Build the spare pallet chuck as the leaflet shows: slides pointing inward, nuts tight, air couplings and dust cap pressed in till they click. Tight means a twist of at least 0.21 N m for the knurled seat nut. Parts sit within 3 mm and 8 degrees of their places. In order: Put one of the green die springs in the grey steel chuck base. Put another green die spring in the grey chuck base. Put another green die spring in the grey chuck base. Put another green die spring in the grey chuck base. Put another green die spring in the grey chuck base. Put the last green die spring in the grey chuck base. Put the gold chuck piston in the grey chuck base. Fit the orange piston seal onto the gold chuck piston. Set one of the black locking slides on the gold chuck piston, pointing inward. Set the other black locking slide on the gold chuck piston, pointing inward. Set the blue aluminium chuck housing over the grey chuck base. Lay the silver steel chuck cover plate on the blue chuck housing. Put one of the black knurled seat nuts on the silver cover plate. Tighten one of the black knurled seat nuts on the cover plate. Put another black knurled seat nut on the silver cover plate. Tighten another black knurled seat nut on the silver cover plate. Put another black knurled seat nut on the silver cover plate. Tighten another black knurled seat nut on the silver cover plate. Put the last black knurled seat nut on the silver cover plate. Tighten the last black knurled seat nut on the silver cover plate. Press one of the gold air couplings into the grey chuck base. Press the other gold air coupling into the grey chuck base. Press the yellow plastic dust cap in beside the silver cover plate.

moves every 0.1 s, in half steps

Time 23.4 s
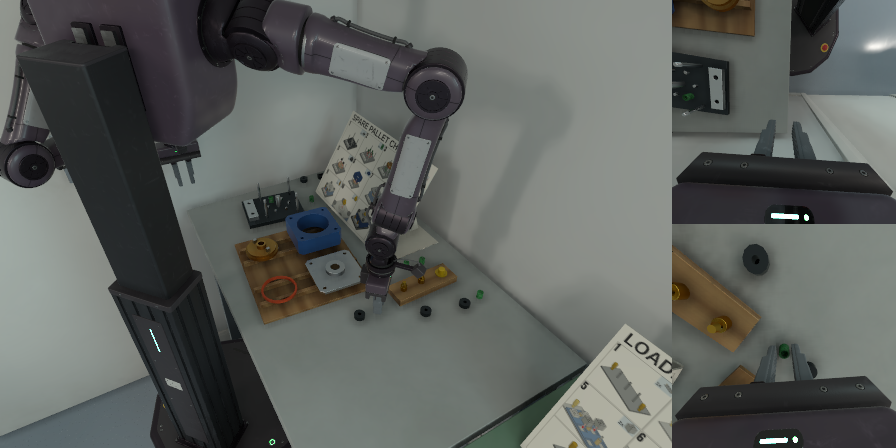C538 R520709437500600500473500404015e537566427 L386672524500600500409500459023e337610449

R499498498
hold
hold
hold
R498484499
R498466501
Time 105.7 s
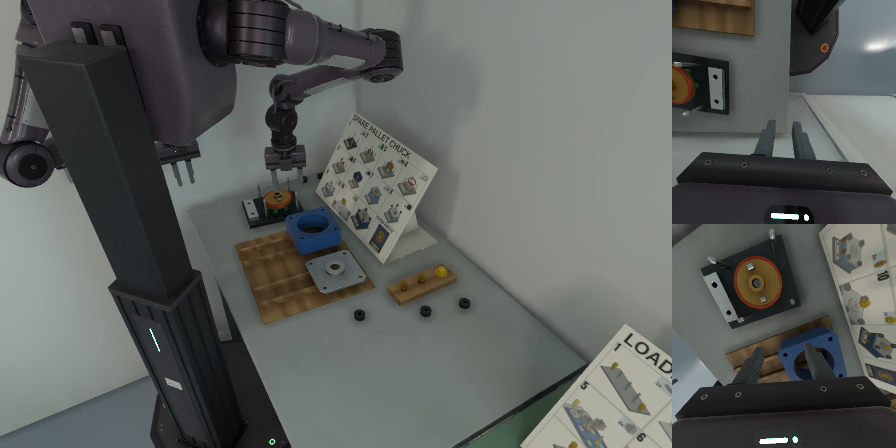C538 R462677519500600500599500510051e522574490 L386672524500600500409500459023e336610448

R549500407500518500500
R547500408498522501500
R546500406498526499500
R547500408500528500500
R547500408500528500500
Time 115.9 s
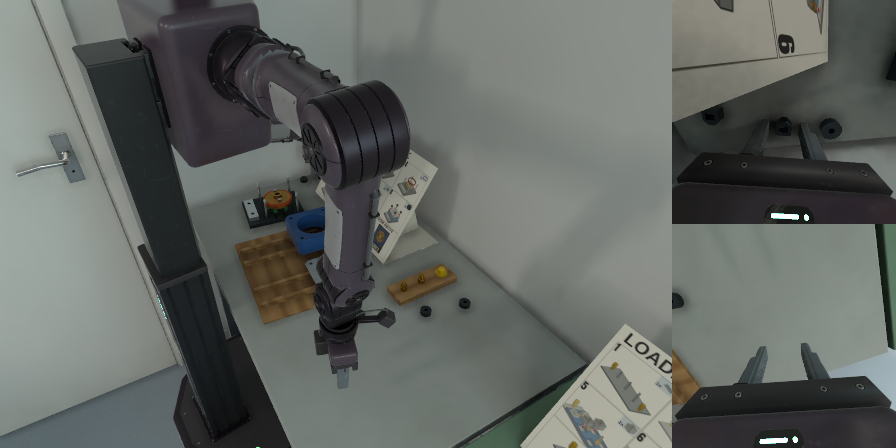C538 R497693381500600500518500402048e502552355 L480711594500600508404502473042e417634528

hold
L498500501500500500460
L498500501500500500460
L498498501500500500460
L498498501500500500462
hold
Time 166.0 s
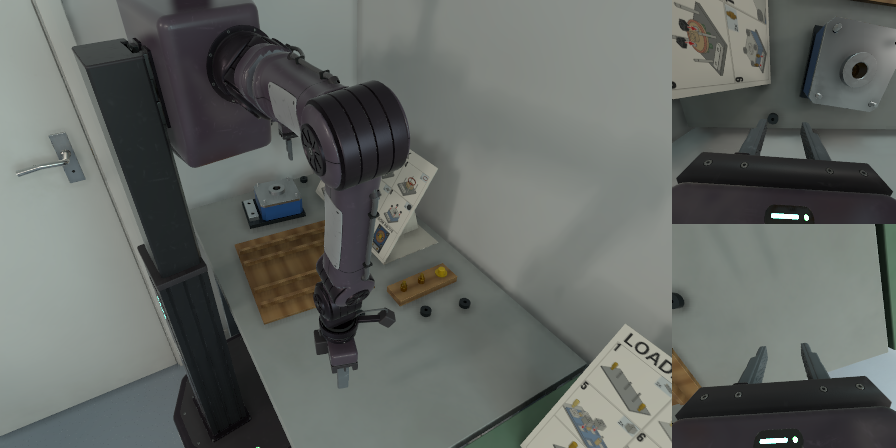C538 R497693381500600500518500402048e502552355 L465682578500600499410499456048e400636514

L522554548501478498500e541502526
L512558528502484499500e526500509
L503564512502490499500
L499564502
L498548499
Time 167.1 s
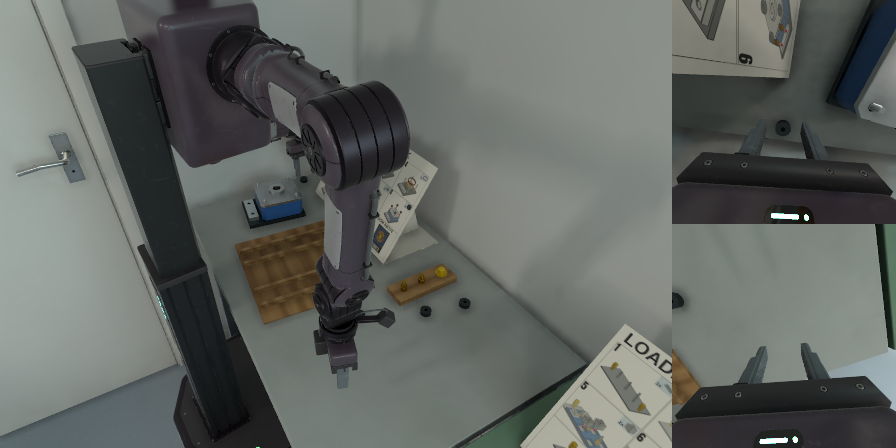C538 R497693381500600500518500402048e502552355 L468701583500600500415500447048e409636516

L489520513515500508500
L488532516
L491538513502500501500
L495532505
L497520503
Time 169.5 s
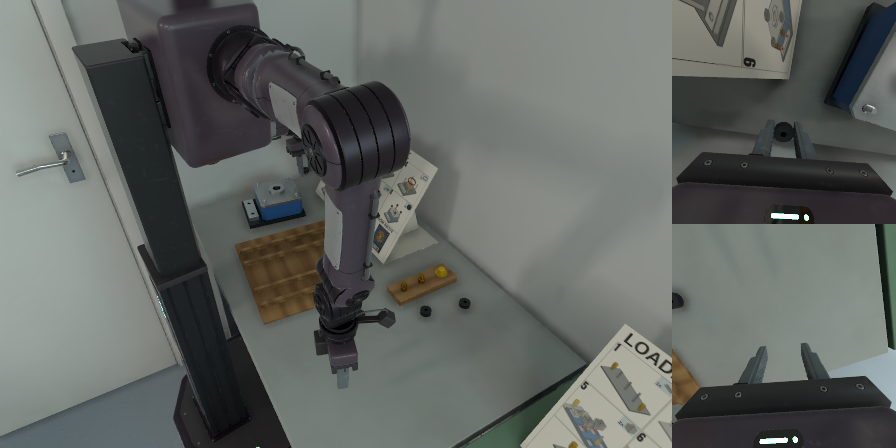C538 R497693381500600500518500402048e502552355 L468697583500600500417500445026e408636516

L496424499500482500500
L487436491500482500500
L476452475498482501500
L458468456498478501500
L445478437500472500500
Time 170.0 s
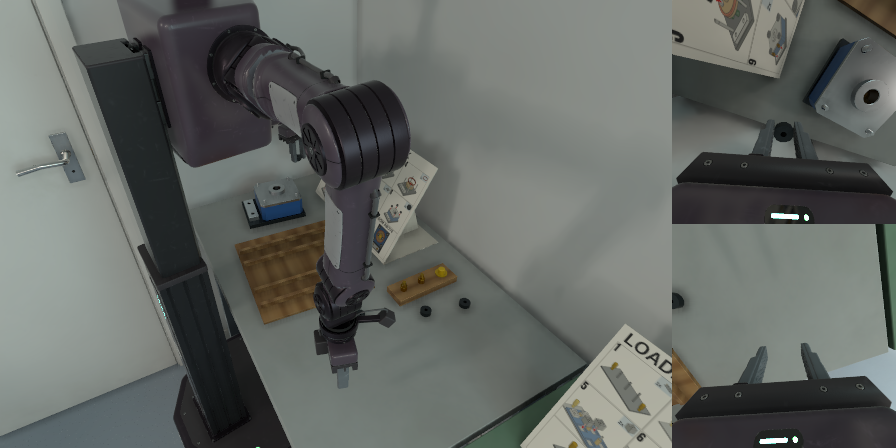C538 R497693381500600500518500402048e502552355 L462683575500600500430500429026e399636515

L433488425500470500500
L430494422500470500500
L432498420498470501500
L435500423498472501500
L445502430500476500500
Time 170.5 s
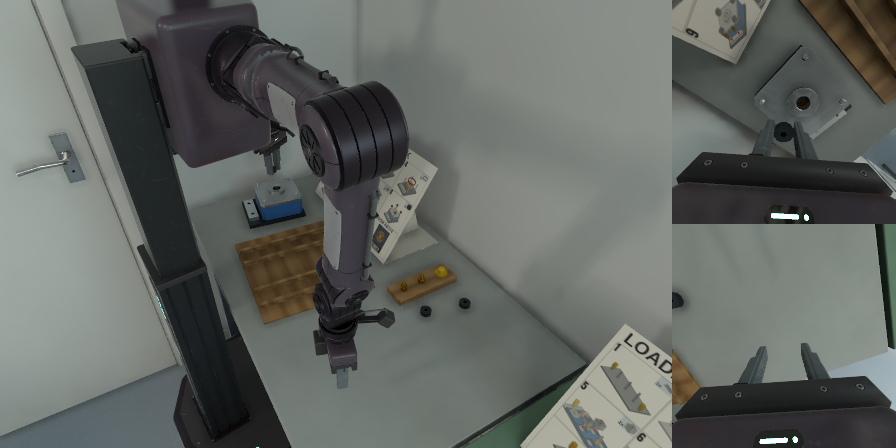C538 R497693381500600500518500402048e502552355 L444681553501600500452500412026e377628500

L458502439500480500500
L481500453498486501500
L505500465498488501500
L536500473500484500500e493506548
L562500476500480500500e513522569
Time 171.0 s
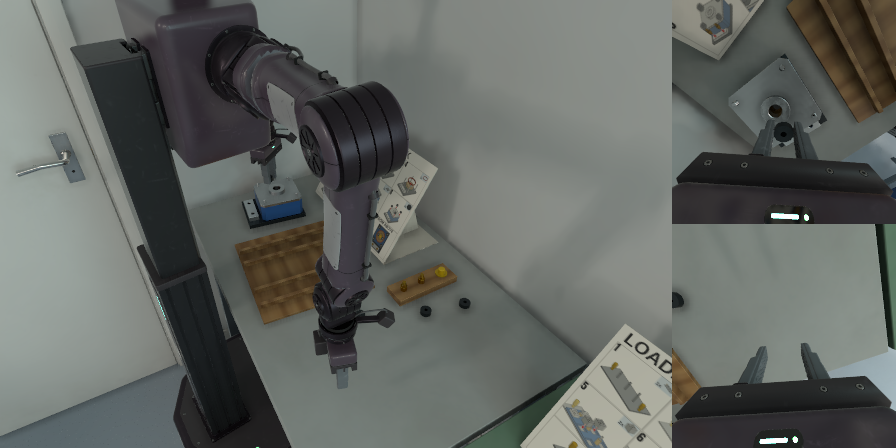C538 R497693381500600500518500402048e502552355 L446681542500600500467500406026e367624501

L578500480500476500500
L584502482500472500500
L571508486498472501500
L549518490498478499500
L525520493499484498500
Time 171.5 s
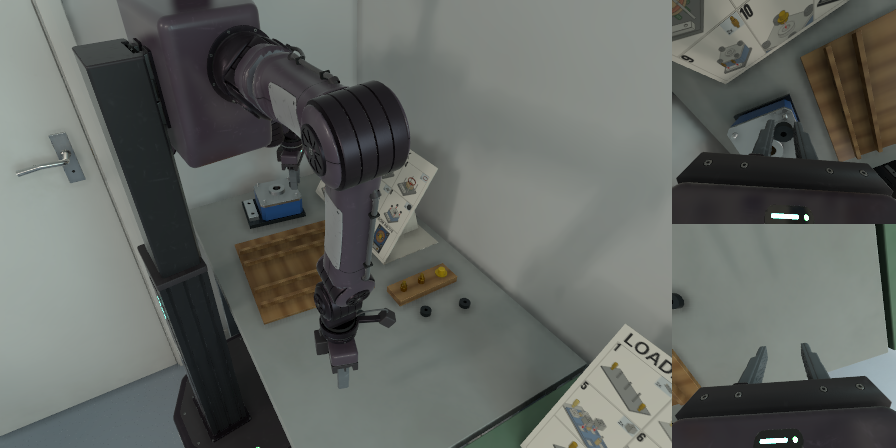C538 R497693381500600500518500402048e502552355 L464685538500600499490499401026e379631517

L507516496501490498500
L498510501
L496504501
hold
hold
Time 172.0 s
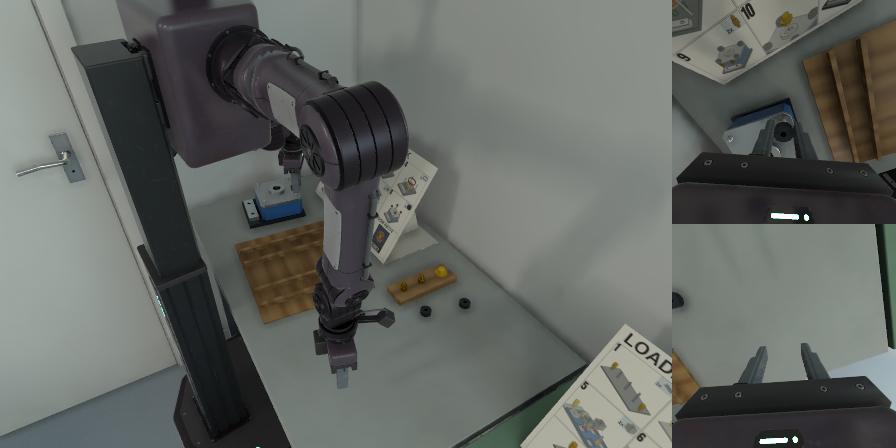C538 R497693381500600500518500402048e502552355 L465687538500600500493500400026e381632515

hold
hold
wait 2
L500510500
L501522502
L500522500
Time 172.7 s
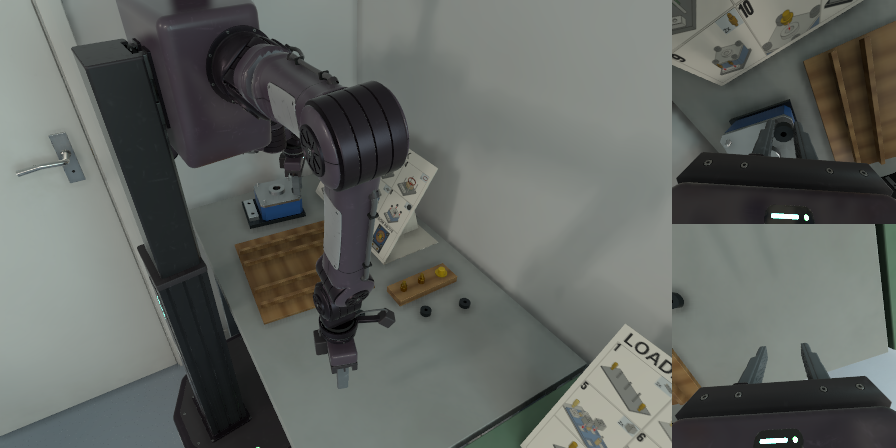C538 R497693381500600500518500402048e502552355 L465689538500600500493500400026e382632513

L498518499
L498510501
hold
hold
L496504501498500501511
hold
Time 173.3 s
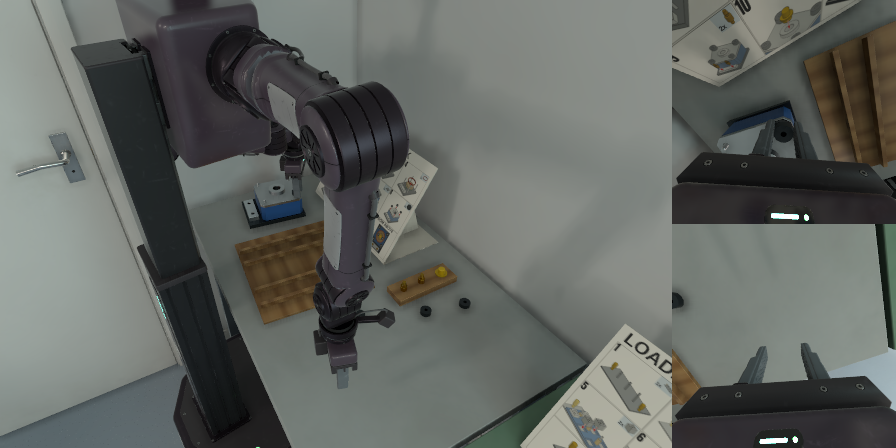C538 R497693381500600500518500402048e502552355 L465691538500600500493500400026e383632511

L498504501500500500500
hold
L498500501
hold
hold
hold
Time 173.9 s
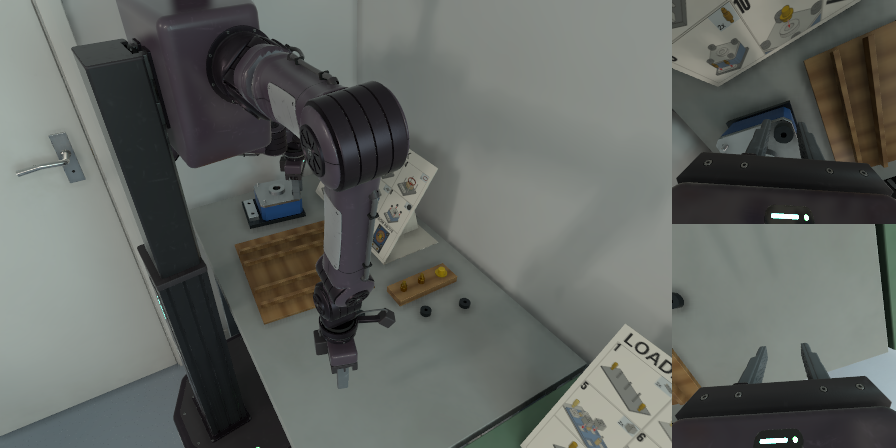C538 R497693381500600500518500402048e502552355 L465692538500600500493500400037e383632511

L492500502
L488500503500500500463
L490500501
hold
hold
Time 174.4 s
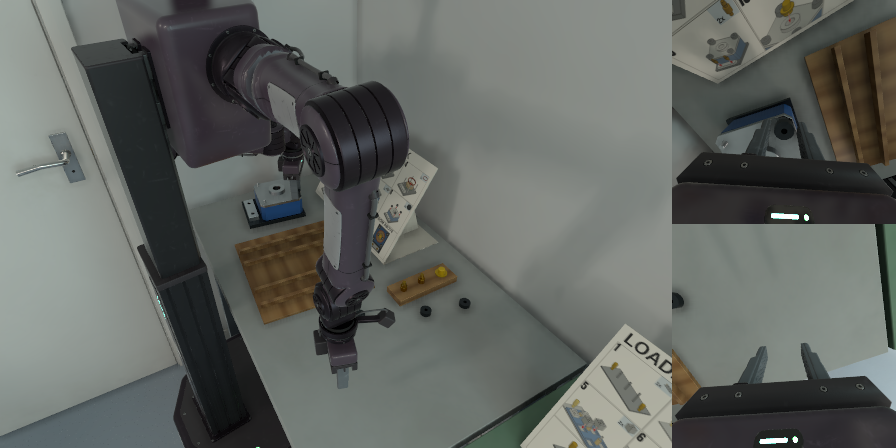C538 R497693381500600500518500402048e502552355 L464692538500600500493500400032e382632510

hold
hold
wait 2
L498500501500514500500
L498500501500534500500
L498500501499564498500
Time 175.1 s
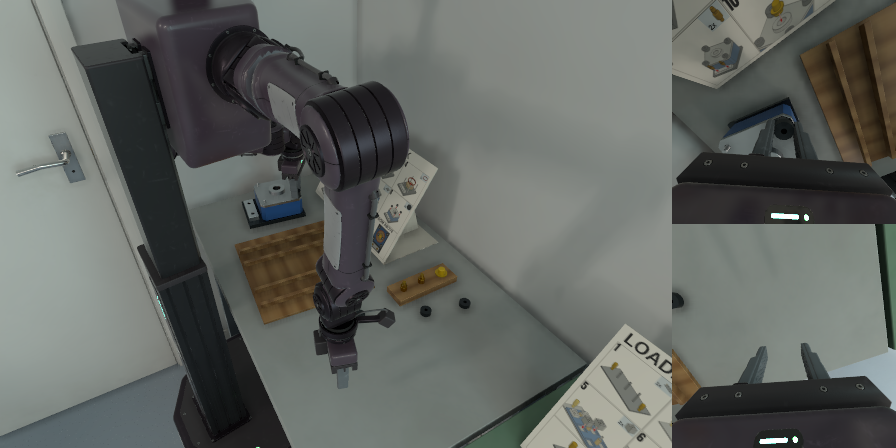C538 R497693381500600500518500402048e502552355 L464692538500600500481500402026e381632510

L498500501499588498500
L498500501500596500500
L498500501500598500500
L498500501500598500500
L498500501500598500500
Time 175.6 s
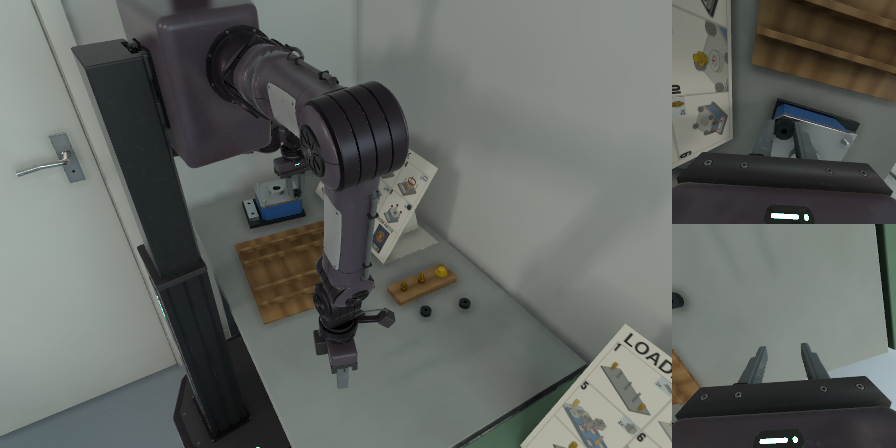C538 R497693381500600500518500402048e502552355 L464692538500600500411500455026e380631506

L498500501499598498500
L498500501499598498500
L498500501500598500500
L498500501500598500500
L498500501499598498500
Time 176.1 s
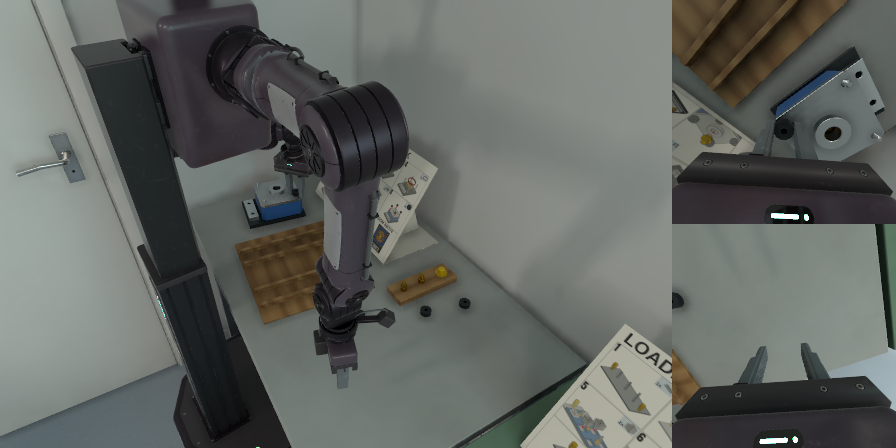C538 R497693381500600500518500402048e502552355 L464692538500600500411500547026e380631504

L498500501499598498500
L498500501500598500500
L498500501500598500500
L498500501499598498500
L498500501500598500500
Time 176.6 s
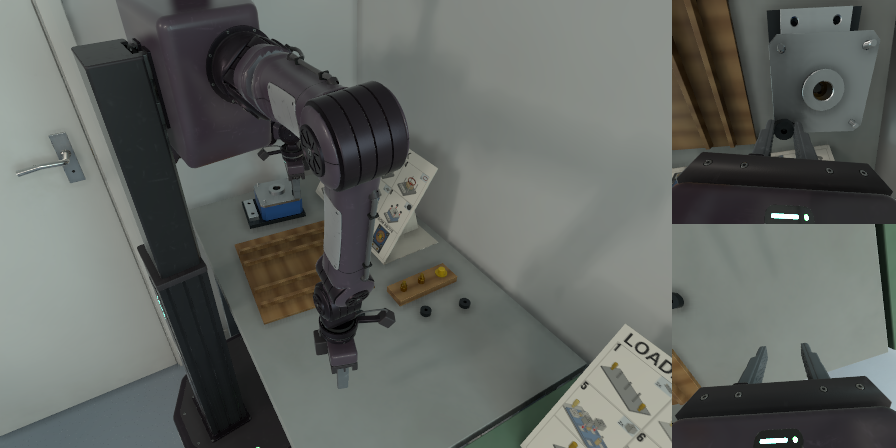C538 R497693381500600500518500402048e502552355 L464692538500600500477500597026e383631501

L498500501500598500500
L498500501500598500500e526506497
L498500501500598500500
L498500501500598500500
L498500501499598498500
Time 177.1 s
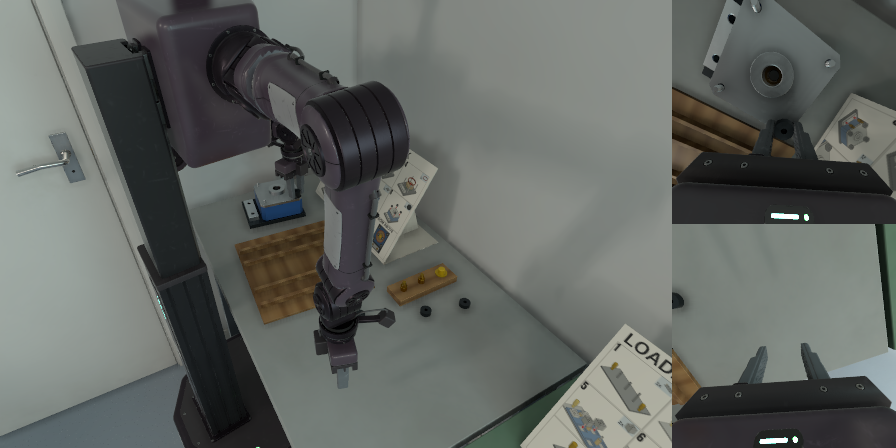C538 R497693381500600500518500402048e502552355 L464692538500600500573500568026e389633501

L498500501499590498511
L498500501500556500500
hold
hold
hold
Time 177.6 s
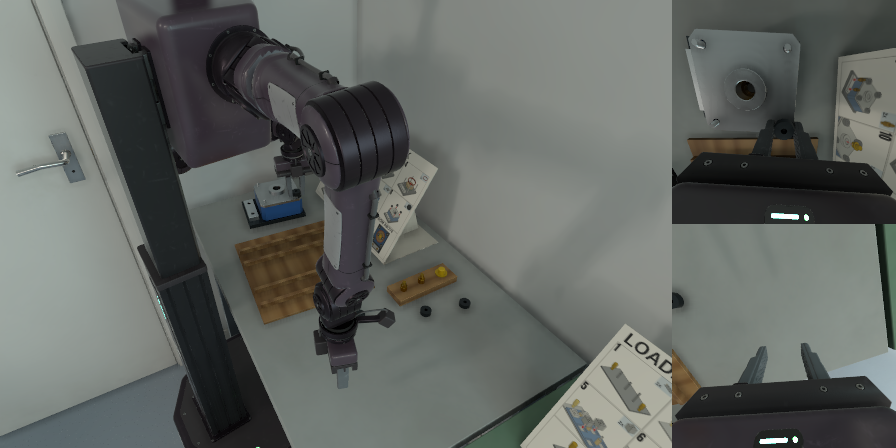C538 R497693381500600500518500402048e502552355 L464692538500600500595500530033e393633500

hold
hold
hold
L497498503500484500500
L495498504500464500500
L496500501500434500500
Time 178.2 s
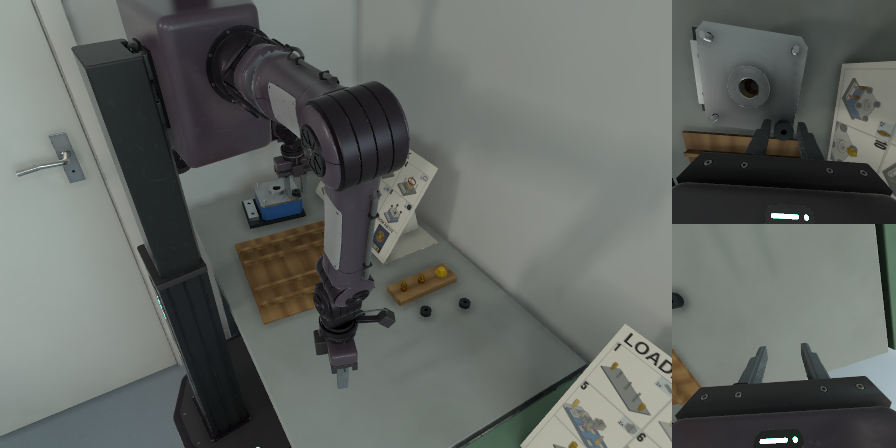C538 R497693381500600500518500402048e502552355 L463692538500600499590500543037e392633500

L498500501500406500500
L498498501500396500500
L496498501500394500500
L496500501500392500500
L498500501502394499500
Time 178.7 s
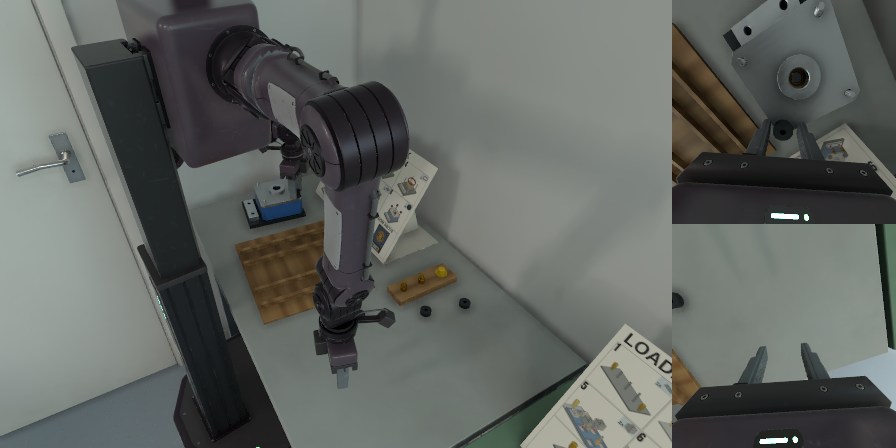C538 R497693381500600500518500402048e502552355 L463692538500600499525501597037e386632500

L498500499502394499500
L498498501500394500500
L498498501500394500500
L498500501500394500500
L498500501500394500500
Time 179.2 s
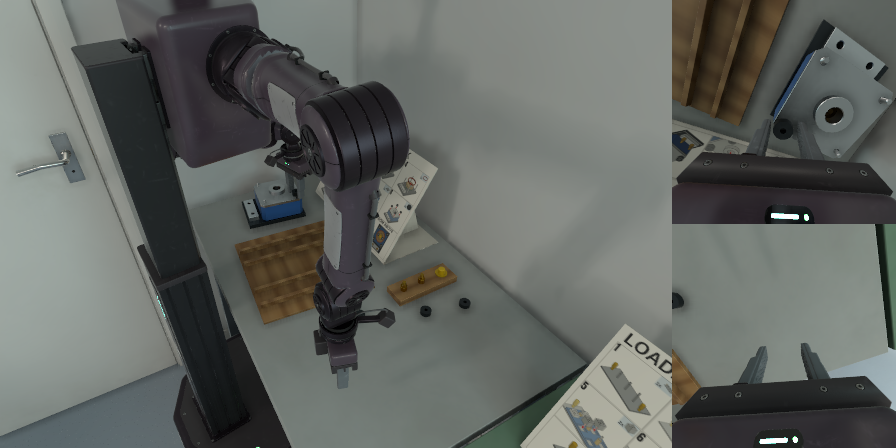C538 R497693381500600500518500402048e502552355 L463692538500600500423500563037e381631503

L498500501500394500500
L496500501500394500500
L496500501500394500500
L498500501500394500500
L498500501500394500500
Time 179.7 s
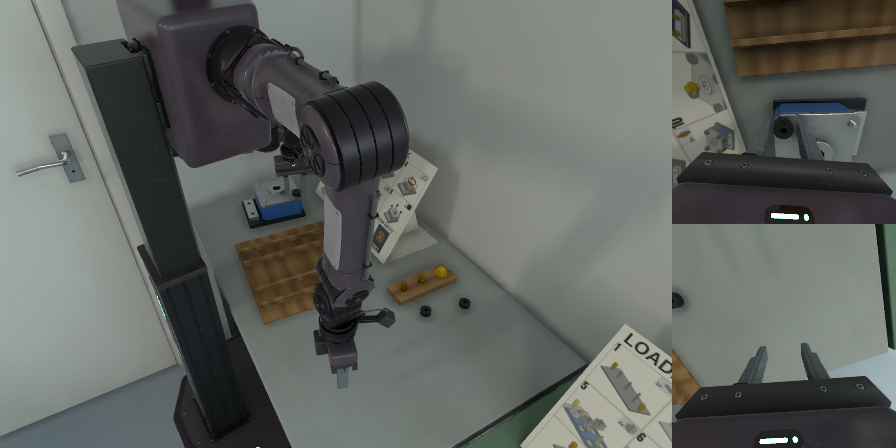C538 R497693381500600500518500402048e502552355 L463692538500600499403500476037e380631506

L498498501500392500500
L498498501502392499500
L498500501502394499500
L498500501500394500500
L498500501498394501500
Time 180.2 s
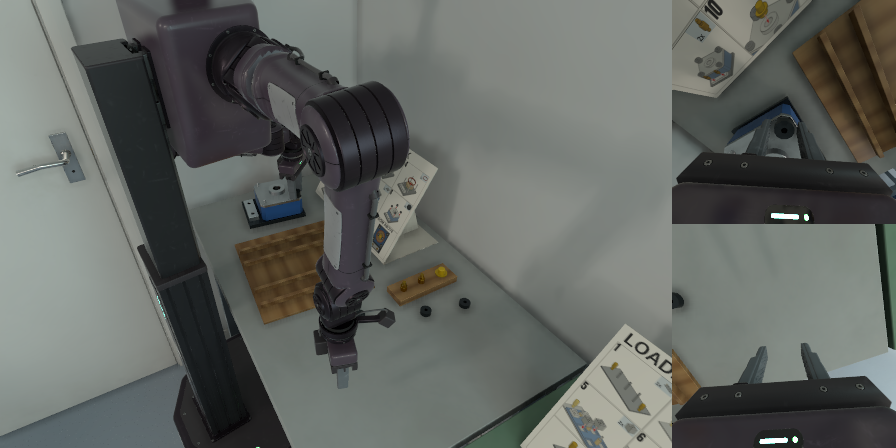C538 R497693381500600500518500402048e502552355 L463692538500600500482500402037e382632510

L498500501500394500500
L498498501500394500500e512504520
L496498501500402500500
L498500501500440500500
L498500501500480500500
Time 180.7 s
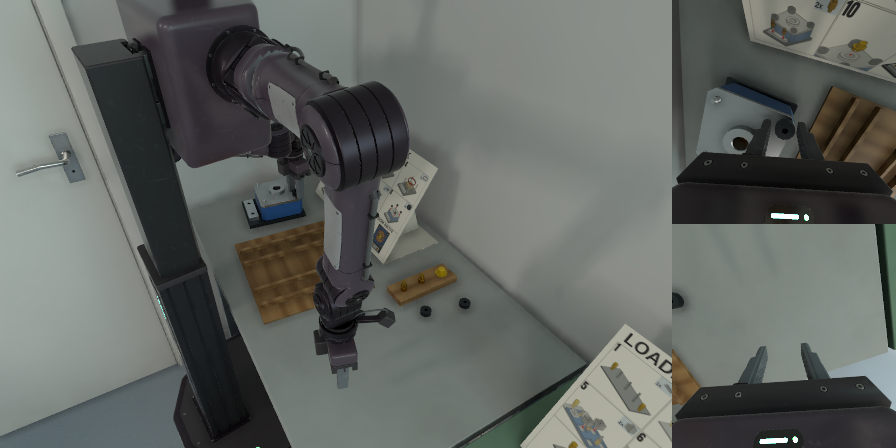C538 R497693381500600500518500402048e502552355 L463692538501600500562499422037e385633514

hold
L496500501500502500463
hold
L498500501
hold
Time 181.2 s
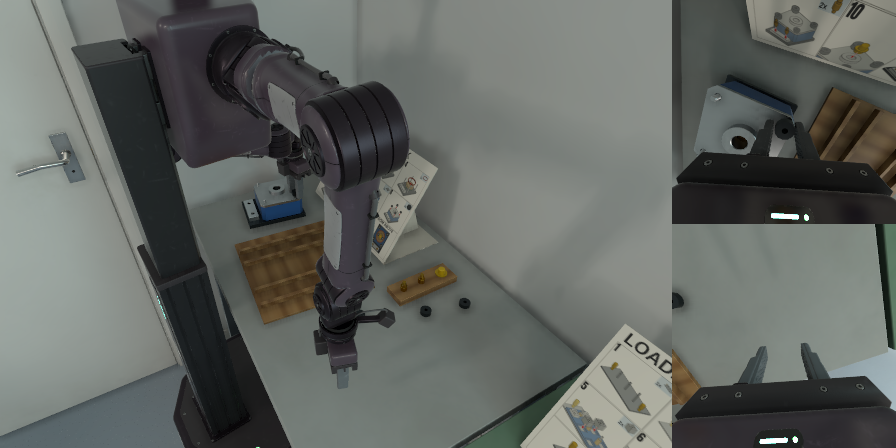C538 R497693381500600500518500402048e502552355 L463692538500600500565500424027e385633514

L497500503500500500500
hold
hold
hold
L497500503500546500500
L497500503500592500500
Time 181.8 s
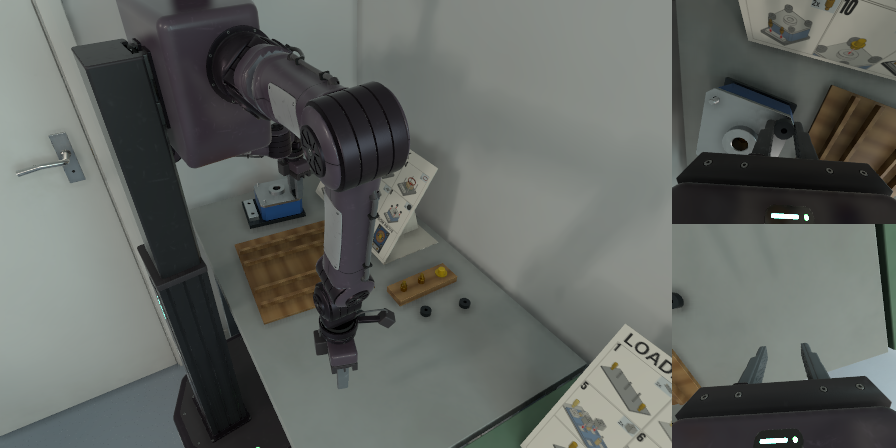C538 R497693381500600500518500402048e502552355 L463692538500600500553500415027e385633513

L497500503500606500500
L497500503500608500500
L497500503500610500500
L497500503500608500500
L497500503499608498500
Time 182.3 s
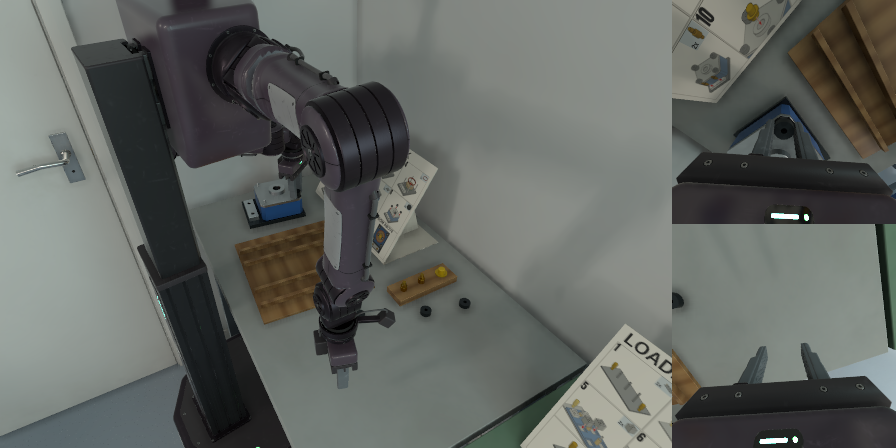C538 R497693381500600500518500402048e502552355 L463692538500600500465500406027e381632509

L497500503499610498500
L497500503500610500500
L497498503502608499500
L496498501502608499500
L496498501500608500500
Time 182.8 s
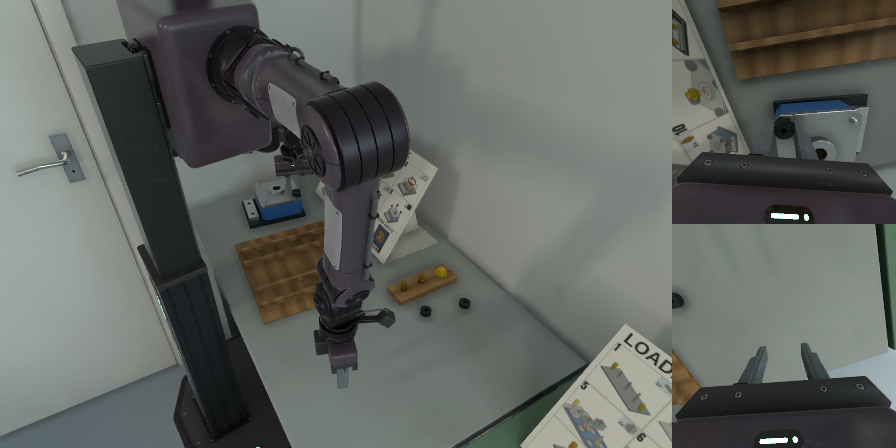C538 R497693381500600500518500402048e502552355 L464692538500600500402500482027e380631505

L496498501500610500500
L496498501500610500500
L496498501500608500500
L494498502499608498500
L494498502499608498500
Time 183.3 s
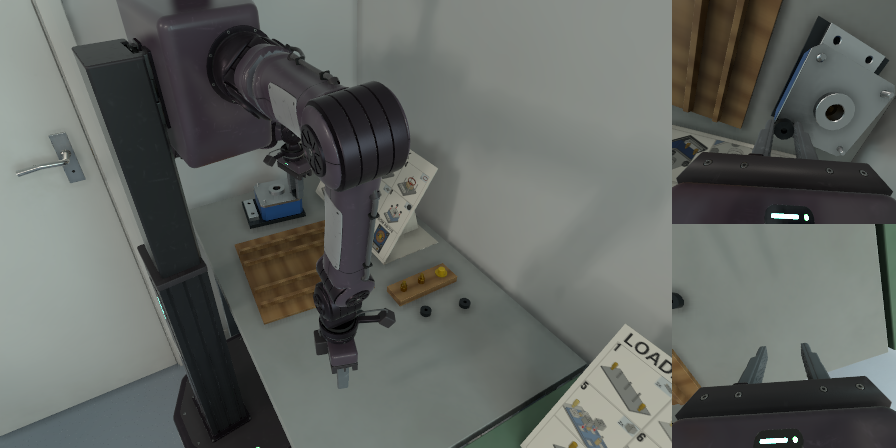C538 R497693381500600500518500402048e502552355 L464692538500600500443500582027e381631502

L494498502500610500500
L495498504500610500500e524506495
L495498504500608500500
L495498504502608499500
L495498504502608499500
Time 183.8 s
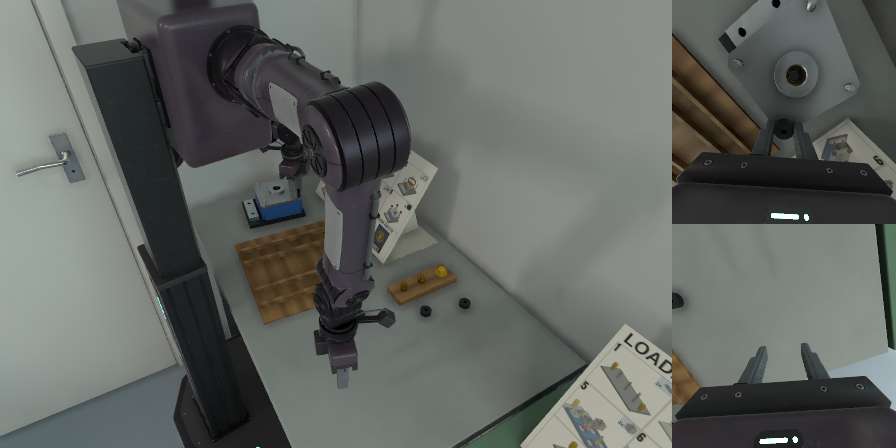C538 R497693381500600500518500402048e502552355 L464692538500600499541500591027e386632501

L495498504500608500500
L495498504502610499500
L495498504502608499500
L495498504502600499510e518504499
L495498504502562499500
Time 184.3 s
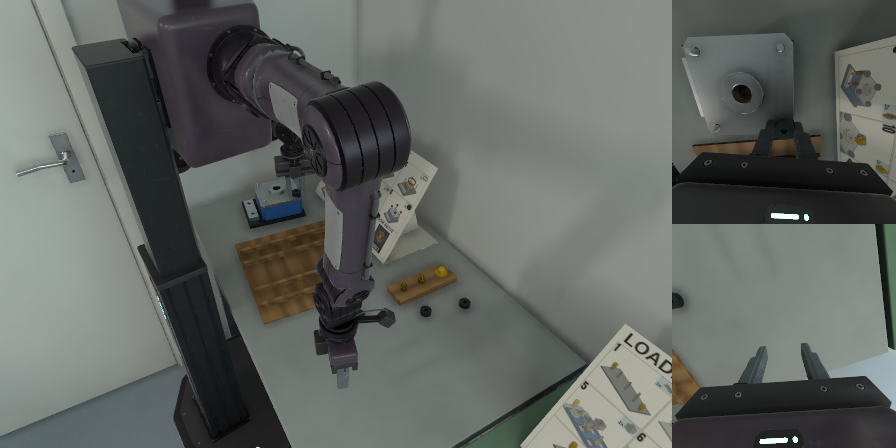C538 R497693381500600500518500402048e502552355 L464692538500600499599500514027e392633500

L495498504500522500500
hold
hold
hold
hold
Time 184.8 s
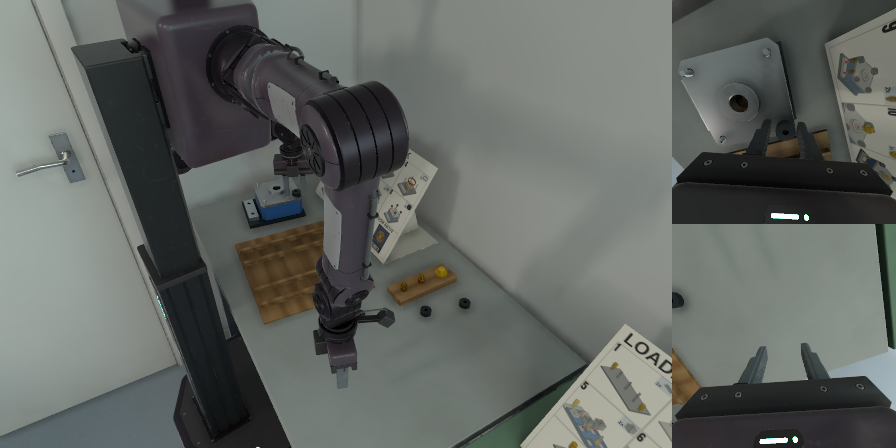C538 R497693381500600500518500402048e502552355 L463692538500600499600500504037e393633500

hold
hold
L500498500500486500500
L500498500500464500500
L498500499500434500500
L498500499500408500500
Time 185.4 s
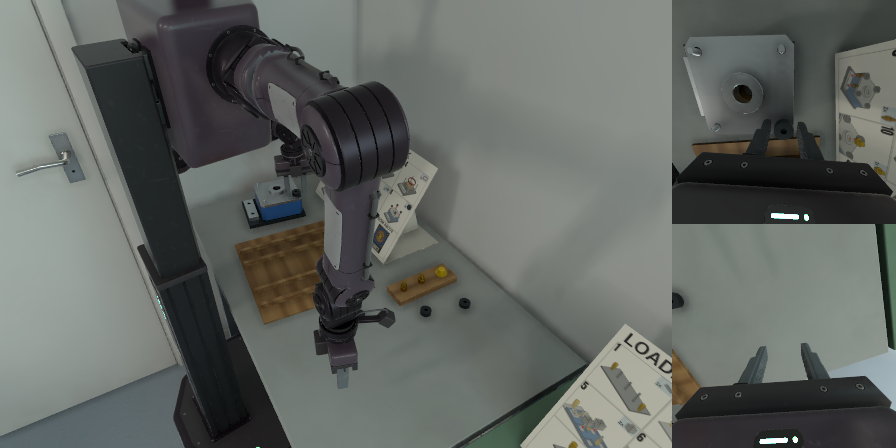C538 R497693381500600500518500402048e502552355 L464692538500600499595500532037e391633500

L498500501500396500500
L498498501500392500500
L498498501500392500500
L498500501500394500500
L496500501500394500500
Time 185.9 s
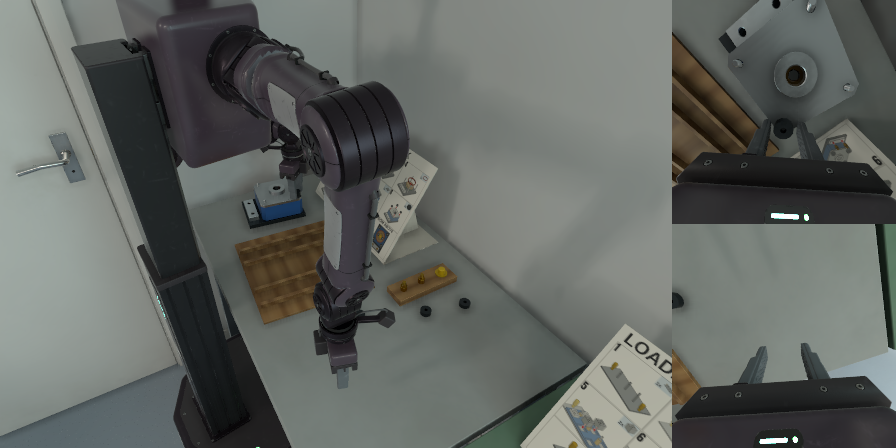C538 R497693381500600500518500402048e502552355 L464692538500600499521501598037e385632501

L498500501500394500500
L498498501500394500500
L498498501500394500500
L498500501500394500500
L496500501500394500500
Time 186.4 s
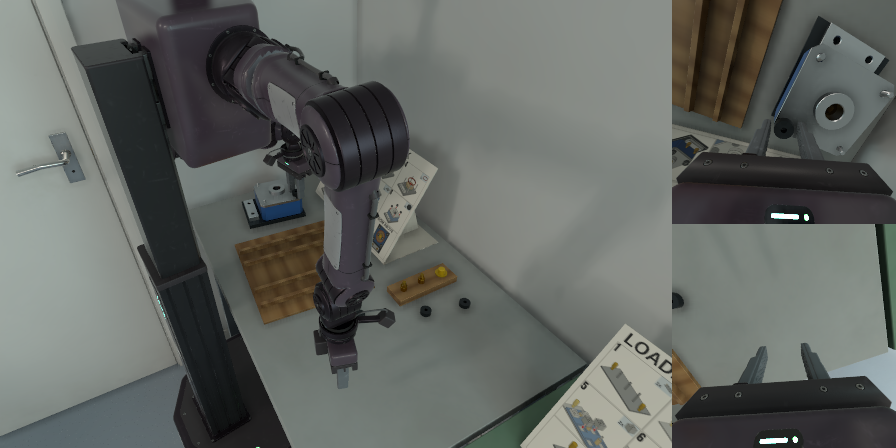C538 R497693381500600500518500402048e502552355 L464692538500600499434501575037e381631503

L498500501500394500500
L498500501500394500500
L498500501500394500500
L498500501500394500500
L498498501500394500500
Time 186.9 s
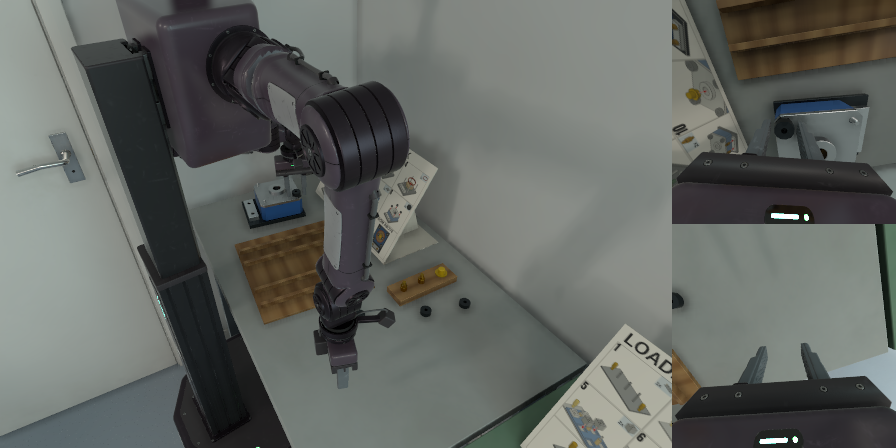C538 R497693381500600500518500402048e502552355 L464692538500600500404500472037e380631506

L498498501500394500500
L498500501500392500500
L496500501500394500500
L496500501500394500500
L498500501500394500500
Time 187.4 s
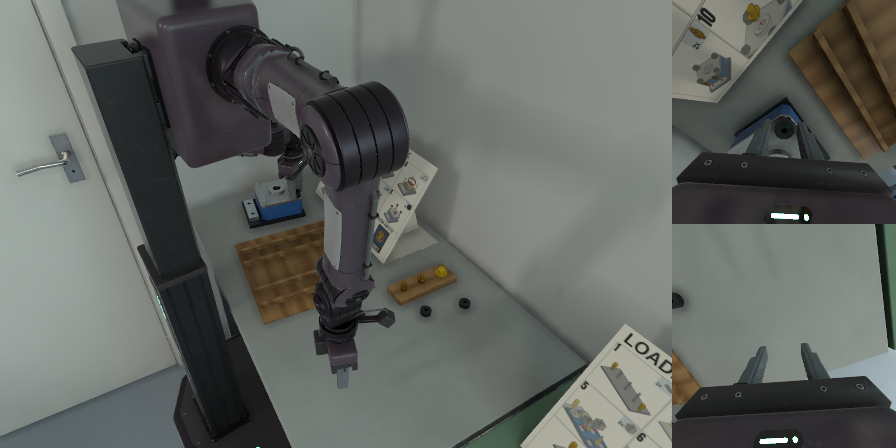C538 R497693381500600500518500402048e502552355 L464692538501600500475500403037e382632510

L498500501498394501500
L498498501498402501500
L498498501501440502500
L498500501501480502500
L498500501500498500500
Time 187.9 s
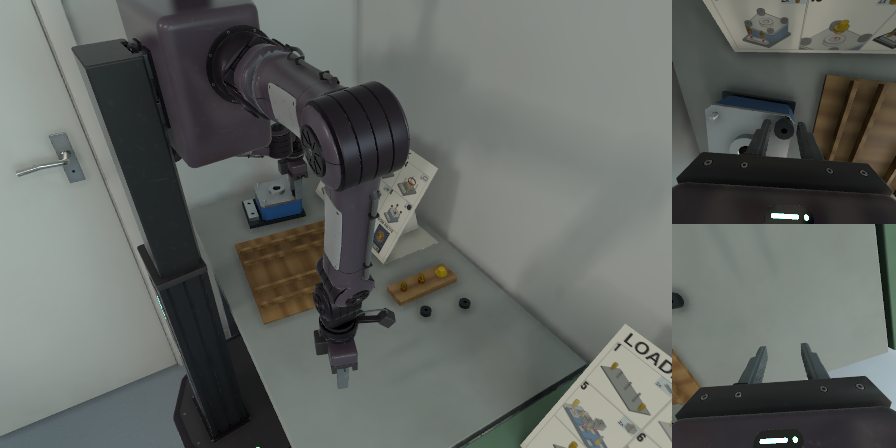C538 R497693381500600500518500402048e502552355 L464692538500600500542500409037e385633515

L498500501499500498463
hold
hold
hold
hold
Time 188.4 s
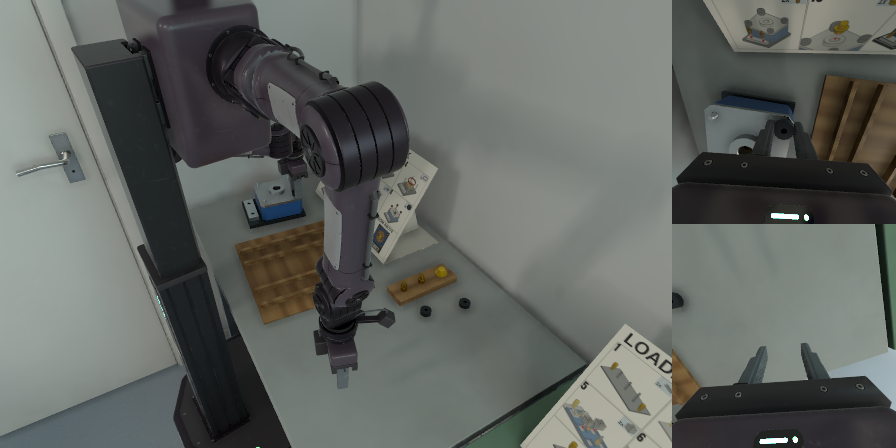C538 R497693381500600500518500402048e502552355 L464692538500600499542499409027e386633514

hold
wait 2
L498498501500546500500
L498498501500590500500
L498498501500604500500
L498498501502604499500
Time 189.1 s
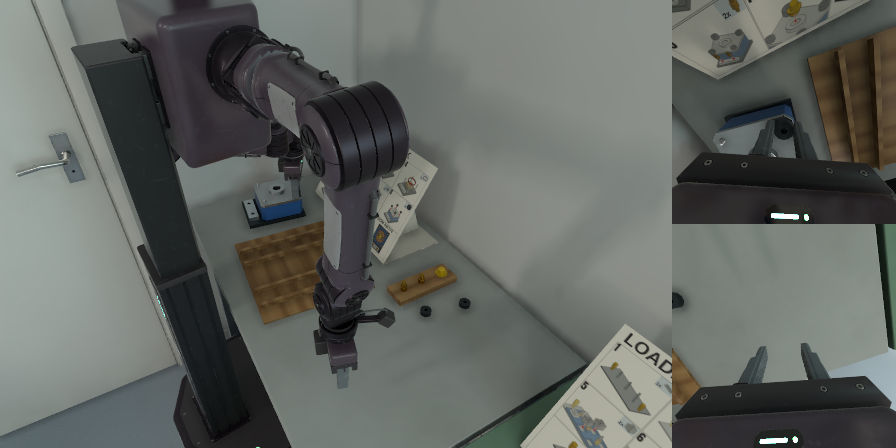C538 R497693381500600500518500402048e502552355 L464692538500600499489499401026e383632512

L498498501501604498500
L498498501499604498500
L498498501500606500500
L498498501500606500500
L498498501499604498500
